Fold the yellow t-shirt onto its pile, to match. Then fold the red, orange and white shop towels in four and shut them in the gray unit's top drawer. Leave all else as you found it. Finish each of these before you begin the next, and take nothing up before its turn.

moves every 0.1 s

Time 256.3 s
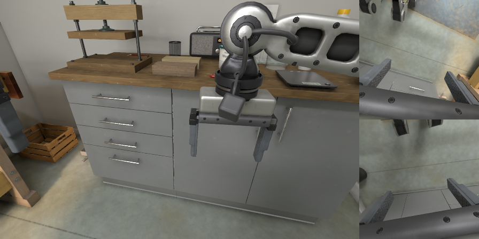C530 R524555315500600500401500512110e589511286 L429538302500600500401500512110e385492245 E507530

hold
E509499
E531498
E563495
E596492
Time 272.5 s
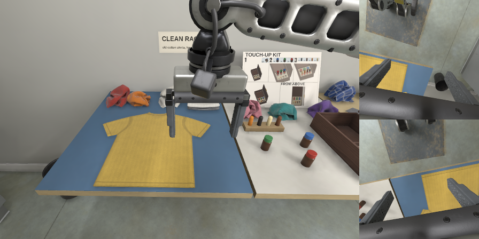C535 R514553318500600500400500500110e582509297 L421536294500600500400500500110e384490232 E500535

L500499500
hold
R504501499500500500492 L500503501500500500492
R518509496 L501515502
R532516492500500500488 L502527503500500500491
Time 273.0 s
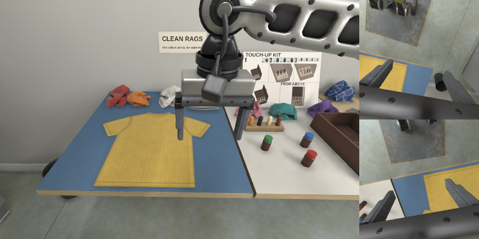C535 R518556316500600500400500500093e585510296 L421540294500600500400500500093e384490233 E500535

R538520491 L502533504
R539520490500500500492 L502533504500500500492
R538520490 L501533504
R539519490500500500491e534511477 L501533504500500500492
R539519490e533509474 L501533504
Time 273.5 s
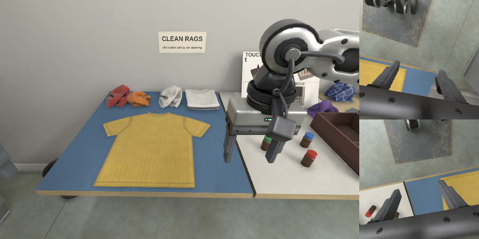C535 R539566311500600501400500500076e604518286 L422558296500600500400500500077e381495237 E500535

R539520490499500499492 L502533504500501500491
R538520490 L502533504
R538520491500500500491 L502533504500500500492
R538520491500501500500 L501532504
R535518491 L501529503
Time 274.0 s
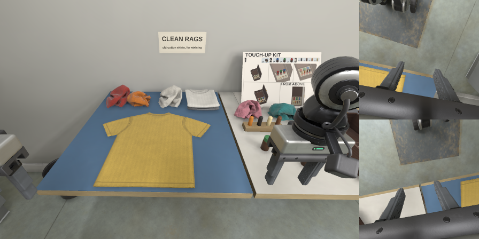C535 R559577306500600500400500501059e620525270 L423576298500600499400500501060e381498244 E500535

R521510494 L501518502
R507503498
hold
hold
hold
hold
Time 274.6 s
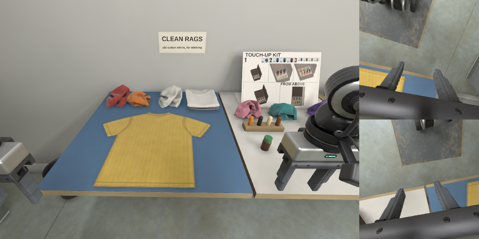C535 R563579305500600500400500501059e623526265 L423579299500600500400500501060e381498246 E500535

E501511
E501536
E500569
E500597
E500608
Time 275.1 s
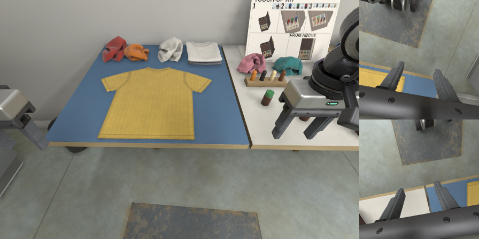C551 R563573309500600500400500501059e623520269 L423573303500600500400500501060e381492250 E500551

E500598
E500569
hold
hold
hold
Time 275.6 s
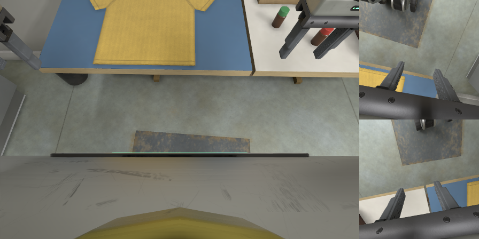C568 R563568315500600500400500501059e623516275 L423568309500600500400500500060e381488256 E500569

hold
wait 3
E500489
E500468
E500448
E500444
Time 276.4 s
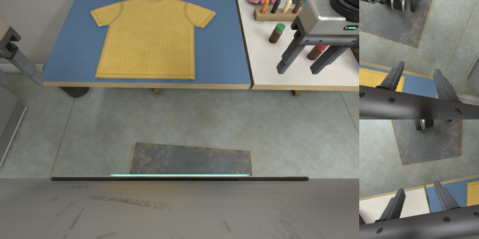C563 R563570313500600500400500501059e623517273 L423570306500600500400500500060e381489254 E500563

E500460
hold
hold
hold
hold
hold
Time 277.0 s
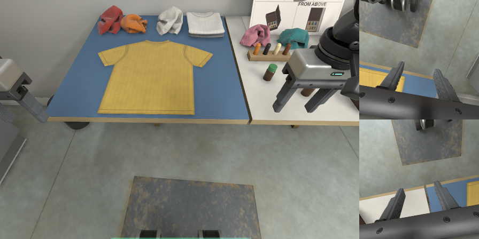C555 R563572310500600500400500501059e623519270 L423572304500600500400500501060e381491251 E500555

hold
B500500501
B501500509
B503500522
B505500537
R499500501500499500500 L499501500 B507500549
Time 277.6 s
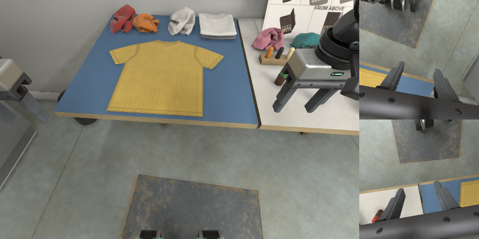C555 R563572310500600500400500501059e624519268 L423572304500600500400500501060e381491253 E500555

B508501560
L499500499 B509501568
B510501573
R499500500 B510500574
B509500572
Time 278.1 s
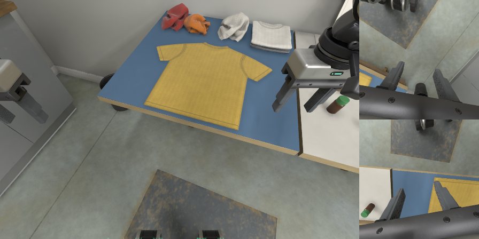C555 R562572310500600500400500500059e624519267 L423572304500600500400500501060e381492253 E500555

R500500500 B509501568
B508501560
B506500549
B504500536
R501500499 L501499500 B503500522
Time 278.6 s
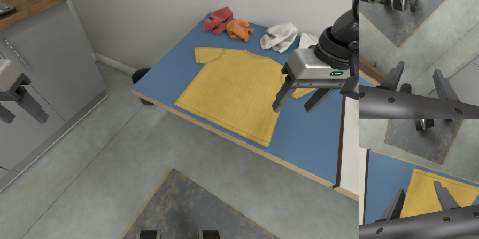C555 R563572311500600500400500500059e623519270 L423572304500600500400500501060e381492252 E500555

R501500499 L501500501 B503500508
B510500500
B523500499
B538500501
R500501503 B551500501
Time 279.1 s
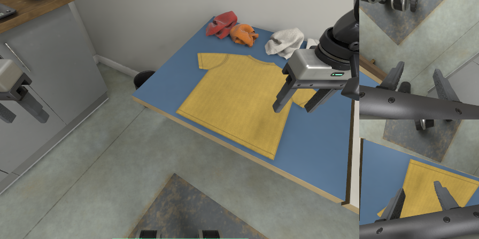C555 R563572310500600500400500500059e623519268 L423572304500600500400500501060e381491249 E500555

L500501502500500500500 B558500501
B561500501
L500500500 B560500501
B555500501
B546500501
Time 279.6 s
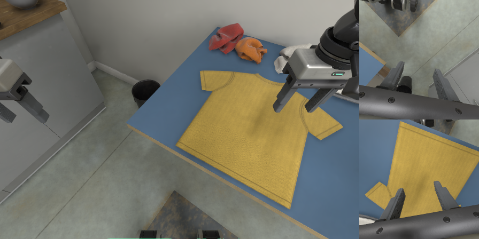C555 R563572310500600500400500500059e623519267 L423572304500600500400500501060e381491248 E500555

B533500501
B518500501
B506500498
B501500488
B502500473
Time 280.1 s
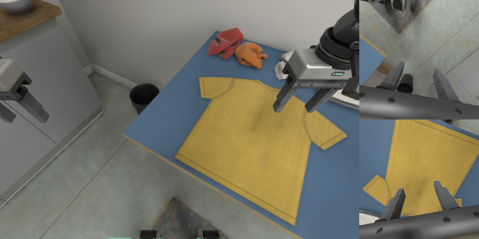C555 R563572310500600500400500500059e623519272 L423572304500600500400500501060e381491250 E500555

R501501500500501500500 L501500501 B505500459
B507500447
R501500500 L501500501 B509500437
B510499430
B511499426
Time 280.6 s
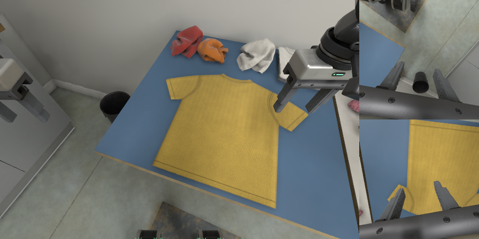C555 R563572310500600500400500501059e622519273 L423572304500600500400500501060e380491248 E500555

B510499426
R500500499 B509500429
B508500435
B508500444
B506499456
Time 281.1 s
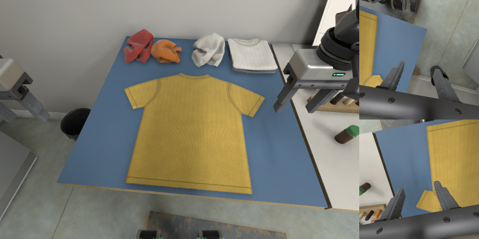C555 R563572310500600500400500501059e622519271 L423572304500600500400500501060e381491249 E500555

B504500470
R499500500 B502500484
L498500498
R499500501
L500500500
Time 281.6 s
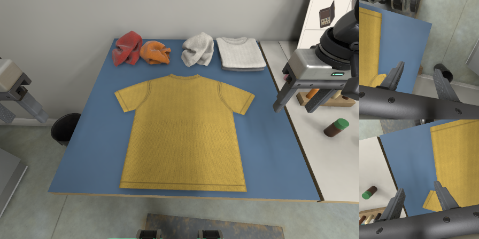C555 R563572310500600500400500501059e623519270 L423572304500600500400500501060e381491251 E500555

hold
hold
hold
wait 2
L498500501500499500500
L494500503501497499500
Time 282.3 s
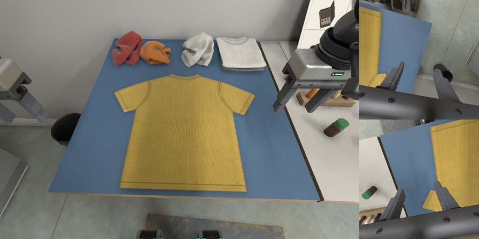C555 R563572310500600500400500501059e623519270 L422572304500600500400500500060e381491251 E500555

L490499505502495498500
L487499506503494498500
L484500507503492497500
L481502508503491496500
L479504509503490496500
